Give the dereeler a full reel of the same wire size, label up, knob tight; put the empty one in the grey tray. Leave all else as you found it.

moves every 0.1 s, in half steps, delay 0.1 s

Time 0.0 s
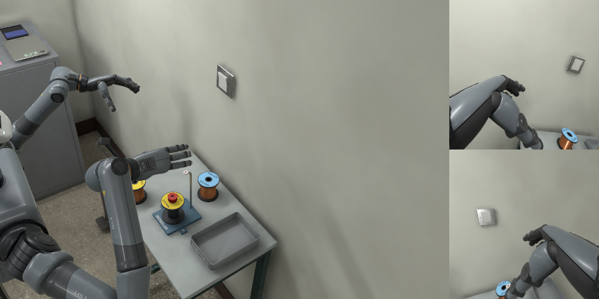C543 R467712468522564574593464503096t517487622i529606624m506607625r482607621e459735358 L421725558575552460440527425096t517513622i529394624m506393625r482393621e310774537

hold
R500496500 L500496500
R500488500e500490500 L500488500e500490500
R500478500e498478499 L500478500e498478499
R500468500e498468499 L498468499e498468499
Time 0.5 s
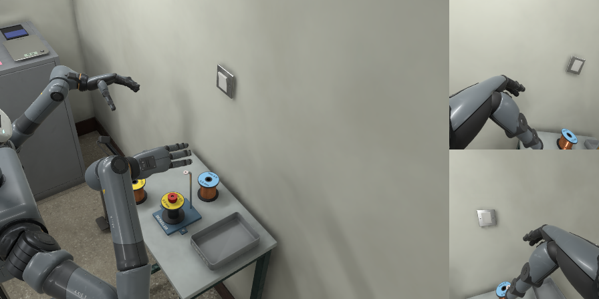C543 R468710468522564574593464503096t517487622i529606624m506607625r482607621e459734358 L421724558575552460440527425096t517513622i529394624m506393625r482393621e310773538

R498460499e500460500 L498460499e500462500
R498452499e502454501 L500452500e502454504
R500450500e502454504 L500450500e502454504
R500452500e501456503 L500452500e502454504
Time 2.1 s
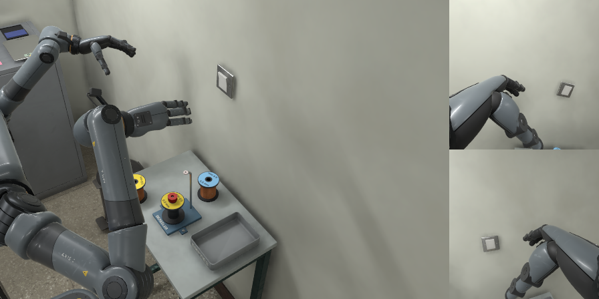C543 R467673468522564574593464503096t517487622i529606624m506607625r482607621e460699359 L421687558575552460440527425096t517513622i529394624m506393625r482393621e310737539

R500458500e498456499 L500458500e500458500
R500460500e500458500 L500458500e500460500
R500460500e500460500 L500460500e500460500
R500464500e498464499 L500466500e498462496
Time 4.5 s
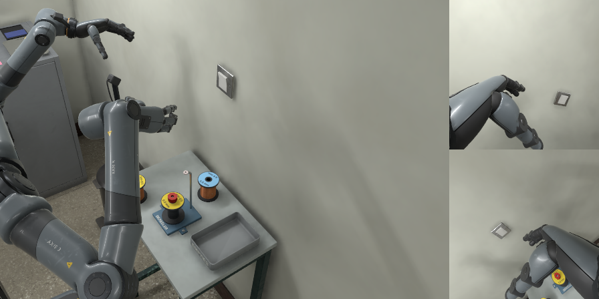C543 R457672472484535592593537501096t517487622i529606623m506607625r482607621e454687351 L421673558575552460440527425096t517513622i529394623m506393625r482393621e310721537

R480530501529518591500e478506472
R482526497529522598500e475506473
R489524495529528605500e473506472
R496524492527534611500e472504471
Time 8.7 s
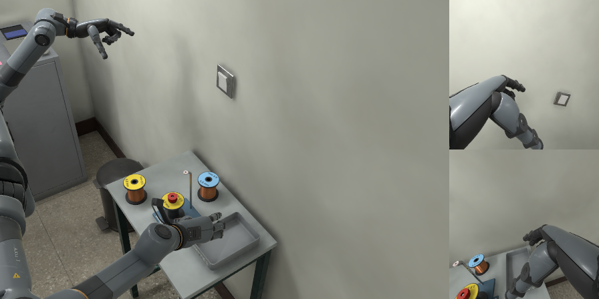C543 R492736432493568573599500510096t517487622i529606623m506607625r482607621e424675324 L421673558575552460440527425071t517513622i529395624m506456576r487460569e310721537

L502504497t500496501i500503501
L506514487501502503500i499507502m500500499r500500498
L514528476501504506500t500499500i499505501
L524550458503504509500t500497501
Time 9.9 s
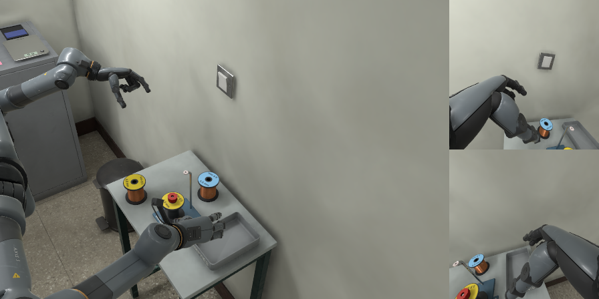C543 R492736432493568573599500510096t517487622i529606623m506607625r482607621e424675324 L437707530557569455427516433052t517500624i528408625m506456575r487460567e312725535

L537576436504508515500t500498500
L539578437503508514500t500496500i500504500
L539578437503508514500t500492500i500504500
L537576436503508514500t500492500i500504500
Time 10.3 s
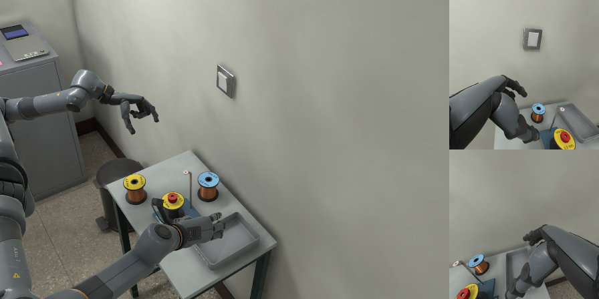C543 R492736432493568573599500510096t517487622i529606623m506607625r482607621e424675324 L445724516546576454422510438046t517497624i527413625m506456575r487460567e320729534

L538576434504508515500i500504500
L540576435504506515500i500505500
L540574435503506514500i500505500
L540574435503508514500t500499500
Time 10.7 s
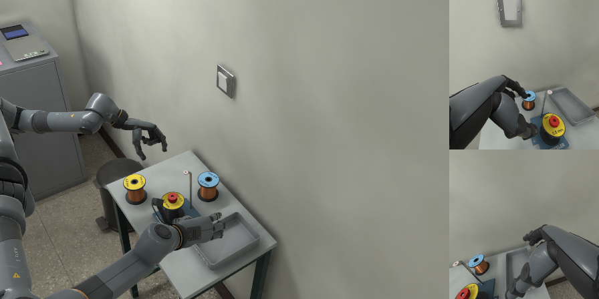C543 R492737432493568573599500510096t517487622i529606623m506607625r482607621e424675324 L454742502535582454418502443037t517490624i527418625m506456575r487460567e331734530

L539574437503508514500i500503500
L538570441503508514500t500498500
L534560448502506511500t500498500i500502500
L525542461502504508500t499497500e535504485
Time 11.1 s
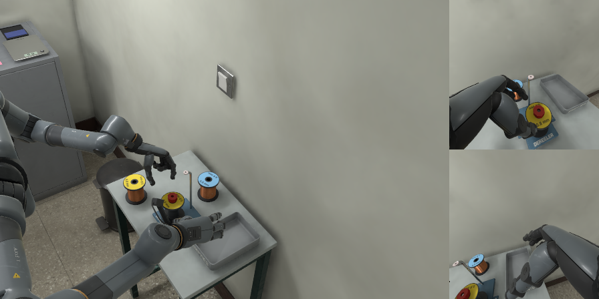C543 R492737432493568573599500510096t517487622i529606623m506607625r482607621e424675324 L462758489523586454415494448033t517489624i526422625m506456575r487460567e344737524

L513524477502502504500t499497500e522500493
L503512492t500500499i500502500
Lt500494499i499508499m500500498r500500499
Lt500500499i500501500m500500499r500500499
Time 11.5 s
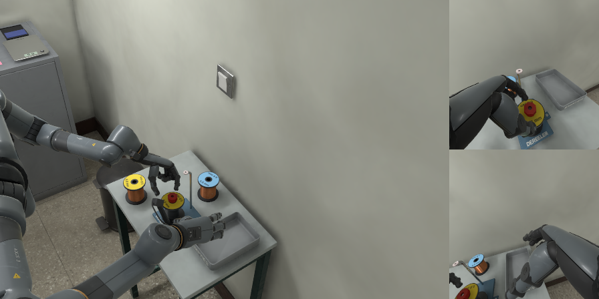C543 R492737432493568573599500510096t517487622i529606623m506607625r482607621e424675324 L464763485520587454414492449030t517487624i526424625m506456575r487460567e349738522

L500498500t500499500i500498500r500500499
Lm500500501r500500501
Lr500500501
hold
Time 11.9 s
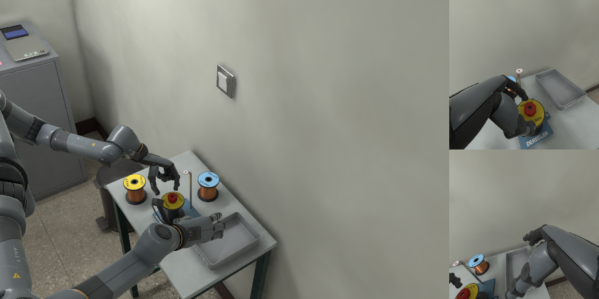C543 R492737432493568573599500510096t517487622i529606623m506607625r482607621e424675324 L464762485520587454414492449029t517485623i526423625m506456575r487460567e349738522

L500498500
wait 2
L506506502
L512514504t500499500
L517524504
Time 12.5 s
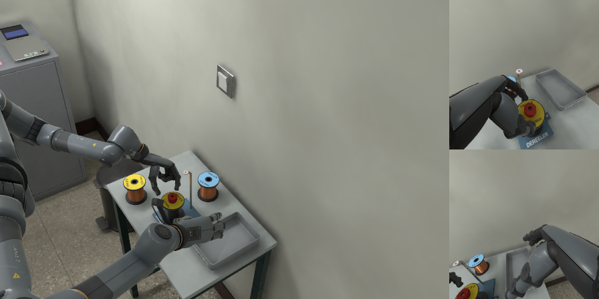C543 R492736432493568573599500510096t517487622i529606623m506607625r482607621e424675324 L465763485520587454414493449029t517485623i526423625m506456575r487460567e349738522

L518528503t500498500i500502500
L513528499t500495500i499505500m500500499r500500499
L507524497t500498500i500502500m500501500r500500499
L502518497t500495500i499505500m500500499
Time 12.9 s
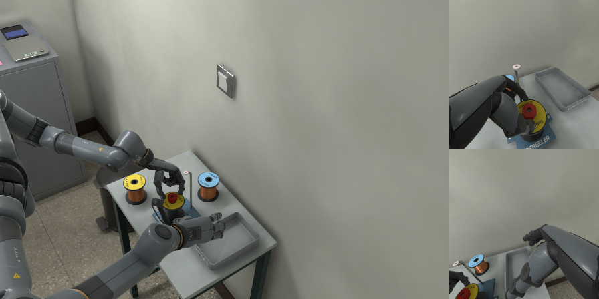C543 R492737432493568573599500510096t517487622i529606623m506607625r482607621e424675324 L469769485520587454414492449024t517482623i526426625m506456575r487460567e351738520

L501510498t500501500i500499500m500500501r500500501
Lt500501500r500500501
hold
Lt500498500i500504500
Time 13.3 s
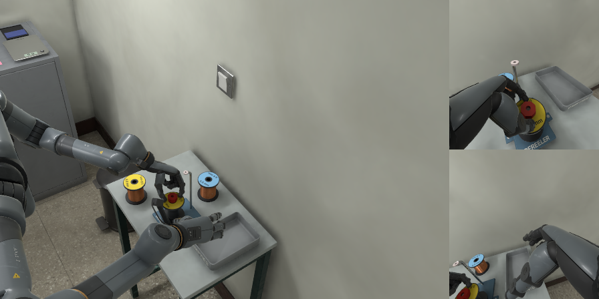C543 R492737432493568573599500510096t517487622i529606623m506607625r482607621e424675324 L469771485520587454414492449024t517481623i526426625m506456575r487460567e351739520

Lt500491500
Lt500490500i500505500
Lt500496500i500505500
Lt500502500i499505500
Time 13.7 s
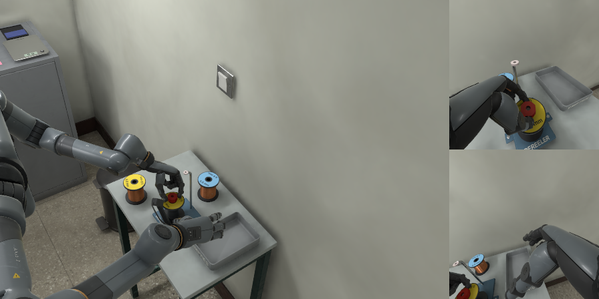C543 R492736432493568573599500510096t517487622i529606623m506607625r482607621e424675324 L469771485520587454414492449016t517476624i526431625m506456575r487460567e351739519

Lt502485496i499515495m500500498r500500498
L500502500t503471490i498527489m500500497r500500497
Lt502476493i498519493
Lt503481495i499515495m500500497r500500497
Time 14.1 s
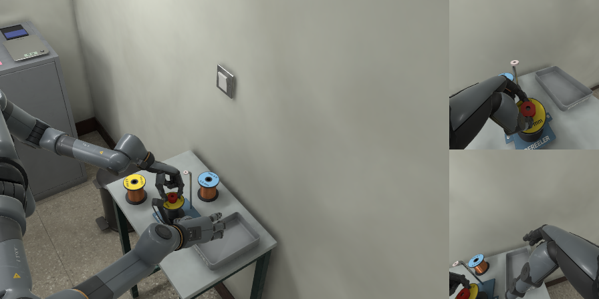C543 R492737432493568573599500510096t517487622i529606623m506607625r482607621e424675324 L469771484520587454414492449013t516475623i525434624m506456573r487460565e351739519

Lt504478494i499519493m500500497r500500497
Lt504475492i498523491m500500497r500500497
Lt503477493i498521492m500500497r500500497
Lt503484496i499514495m500500497r500500497
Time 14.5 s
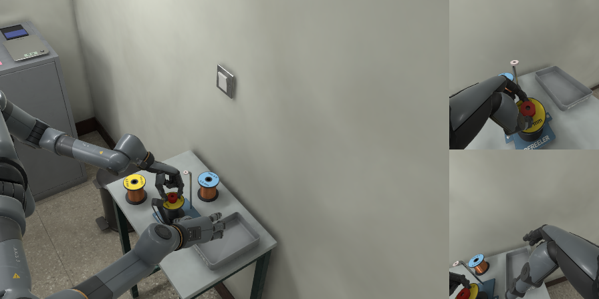C543 R492737432493568573599500510096t517487622i529606623m506607625r482607621e424675324 L469771484520587454414492449013t516474623i525433625m506456570r487460561e351739519

L499500502500498500500t504481495i499517494m500500497
L498500499500484500500t504478494i498521493m500500497r500499497
L498500496500470500500t503485497i499514496m500500497
L496500495500456500500t503481495i498518494m500500497
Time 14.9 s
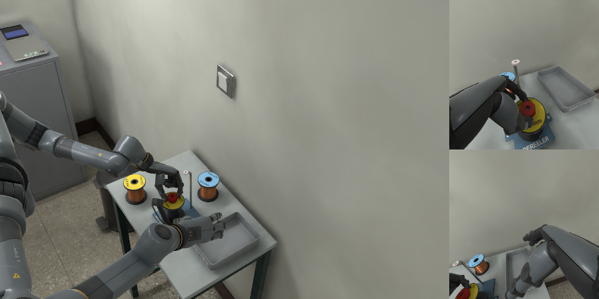C543 R492737432493568573599500510096t517487622i529606623m506607625r482607621e424675324 L469771484523587456419492442013t516474623i525433625m506456566r487459558e351740518

L496500495500446500500t504478493i498521492m500499498r500499499e499524441
L495500494500434500500t504475492i498524491r500498499e516512453
L493500493502422501500t504480494i499519493r500499500e539498476
L495500494502418501500t502494499i500507499r500501500e556490478
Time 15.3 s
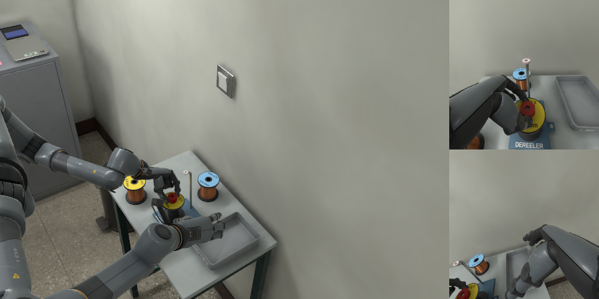C543 R492736432493568573599500510096t517487622i529606623m506607625r482607621e424675324 L468771484540587469452491413013t515474623i525433625m506455563r486457556e352744507

L496500492503418499500t501501500i500499500m500501501e561494447
L497500491501418498500i500499500e560492420
L498500489500424500500e567482432
L500500493502450501500t500499500e552480468
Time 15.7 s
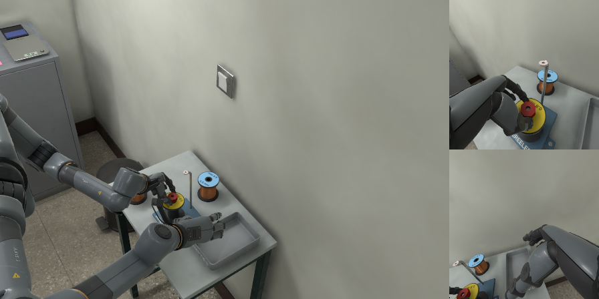C543 R492736432493568573599500510096t517487622i529606623m506607625r482607621e424675324 L468771483550586498511492401016t515476623i526431625m506456564r487459557e364743496

L501500498502478501500t500503500i500498500
Li500498500e512494501
L499498502497498501500t501503500
Lt501501500i500500499
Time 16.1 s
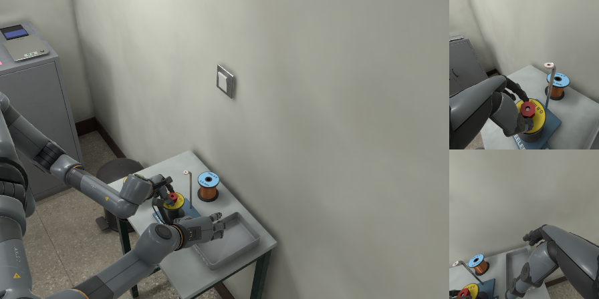C543 R492737432493568573599500510096t517487622i529606623m506607625r482607621e424675324 L468771483550587507527493404020t515479623i526429625m506456564r487459556e371740492

L501500498500500500500i500501500
L501502498t500499500
Lt501500500m500500502r500501503
Li500499500m500500506r500501505
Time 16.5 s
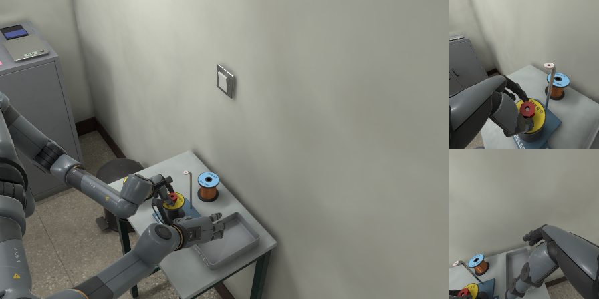C543 R492737432493568573599500510096t517487622i529606623m506607625r482607621e424675324 L468771483550587507528492404020t515479623i526430625m506456564r487459557e371740492

Lm500500506r500501507
Lm500500506r500501506
L499500502m500500505r500500505
Lm500500504
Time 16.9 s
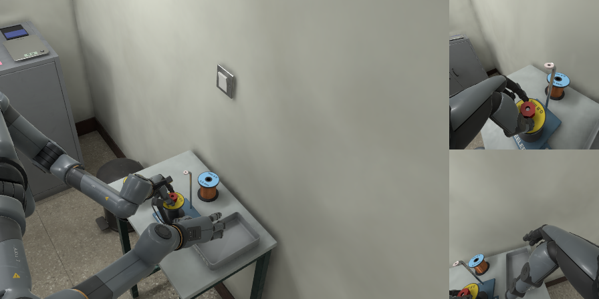C543 R492736432493568573599500510096t517487622i529606623m506607625r482607621e424675324 L468771483550587507527492404020t516479623i526429625m506456571r487460563e371740492

hold
hold
L499500504500534500500
L498502510500564500500
